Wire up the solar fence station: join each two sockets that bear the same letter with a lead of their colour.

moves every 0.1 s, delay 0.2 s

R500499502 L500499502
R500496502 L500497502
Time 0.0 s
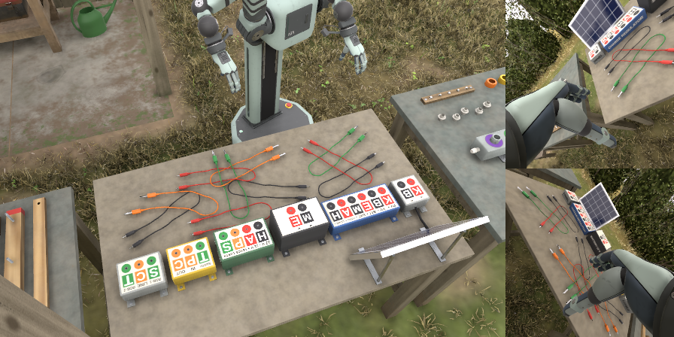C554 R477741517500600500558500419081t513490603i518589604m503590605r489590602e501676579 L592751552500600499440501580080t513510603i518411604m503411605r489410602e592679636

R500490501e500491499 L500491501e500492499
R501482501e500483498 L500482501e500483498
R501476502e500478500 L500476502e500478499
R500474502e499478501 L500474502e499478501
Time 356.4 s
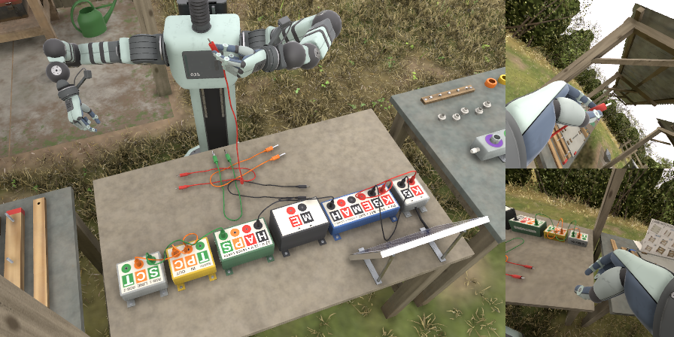C554 R365748469554584497494500400014t512521604i513558605m506536562r492534555e328738548 L478644435406470519520500598000t515468604i513448605m506462552r491463547e555681513

hold
hold
hold
hold
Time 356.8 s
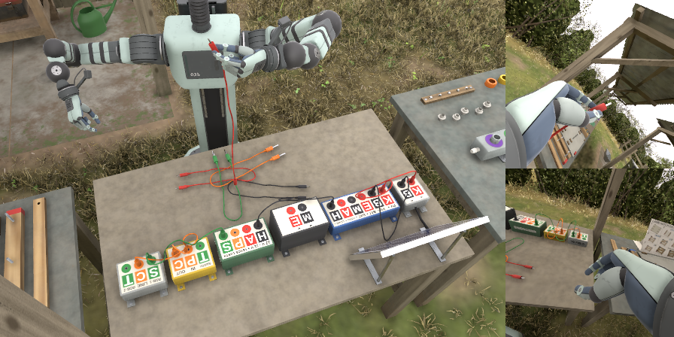C554 R365748469554584497494500400014t512521604i513558605m506536562r492534555e328738548 L478644435406470519520500598000t515468604i513448605m506462552r491463547e555681513

Lt500489496
hold
hold
hold
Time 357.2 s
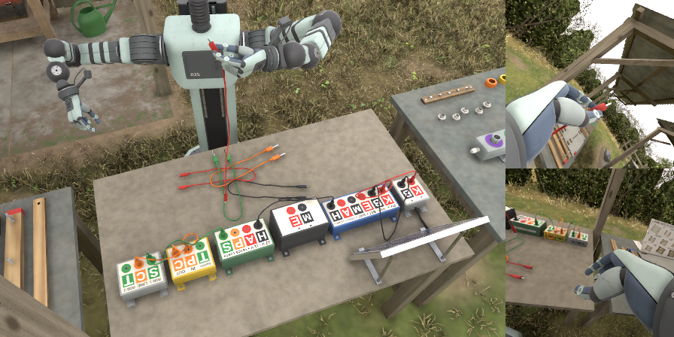C554 R365748469554584497494500400014t512521604i513558605m506536562r492534555e328738548 L478644435406471519520500598000t514468604i513448605m506462552r491463547e555681513

hold
hold
hold
hold
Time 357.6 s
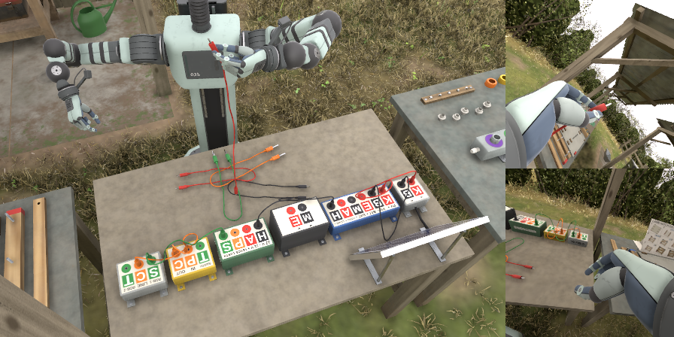C554 R365748469554584497494500400014t512521604i513558605m506536562r492534555e328738548 L478644435406471519520500598000t514468604i513448605m506462552r491463547e555681513

hold
hold
hold
hold
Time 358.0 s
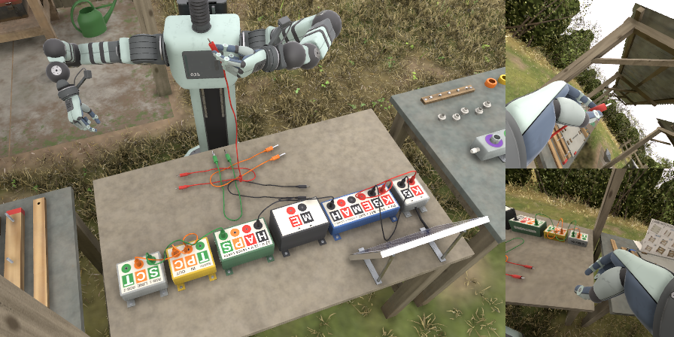C554 R365748469554584497494500400014t512521604i513558605m506536562r492534555e328738548 L478644435406471519520500598000t514468604i513448605m506462552r491463547e555681513

hold
hold
hold
hold
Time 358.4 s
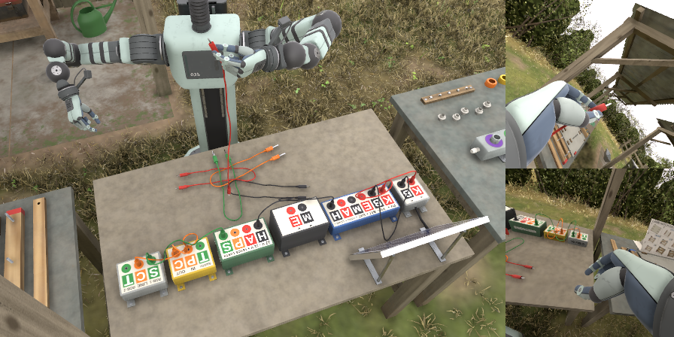C554 R365748469554584497494500400014t512521604i513558605m506536562r492534555e328738548 L478644435406471519520500598000t514468604i513448605m506462552r491463547e555681513

hold
hold
hold
hold
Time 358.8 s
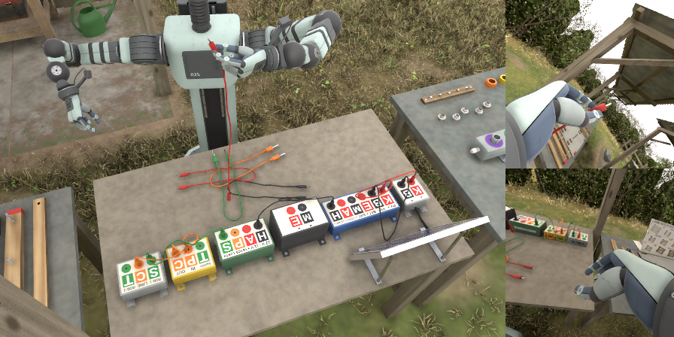C554 R365748469554584497494500400014t512521604i513558605m506536562r492534555e328738548 L478644435406471519520500598000t514468604i513448605m506462552r491463547e555681513

hold
hold
hold
hold
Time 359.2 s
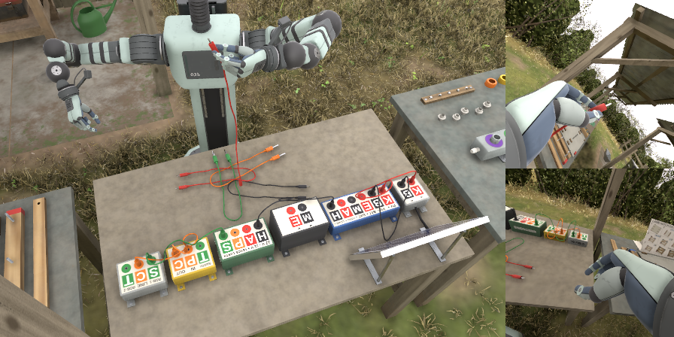C554 R365748469554584497494500400014t512521604i513558605m506536562r492534555e328738548 L478644435406471519520500598000t514468604i513448605m506462552r491463547e555681513

hold
hold
hold
hold
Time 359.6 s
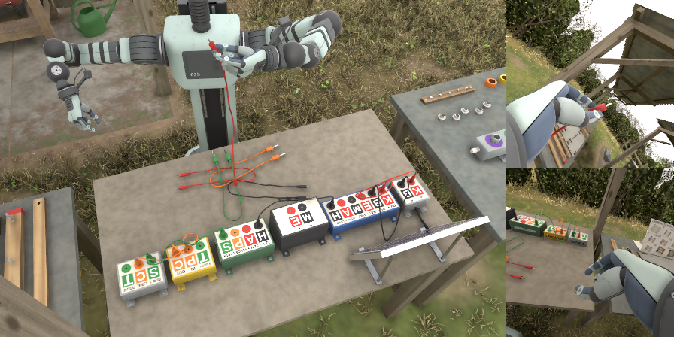C554 R365748469554584497494500400014t512521604i513558605m506536562r492534555e328738548 L478644435406471519520500598000t514468604i513448605m506462552r491463547e555681513

hold
hold
hold
hold
